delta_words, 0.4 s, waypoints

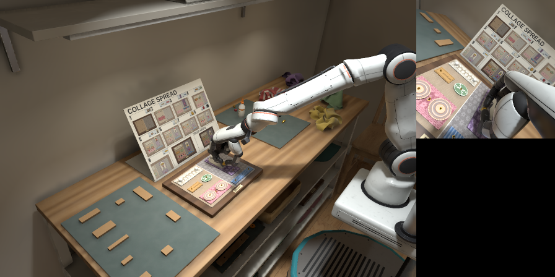R 83 739 960, 1 100 1, -85 1 53, 0, tips 24 51 155, 26 79 157, 10 64 90, -14 61 80, -31 60 72. Base. Camera 790, 1 54 84, 100 -3 0

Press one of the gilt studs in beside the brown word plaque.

R left 71 near 72 tipnear 1 cw 2 tipleft 1 open 1t502510495i501491496m500500499r500500500l501500500 B500500500
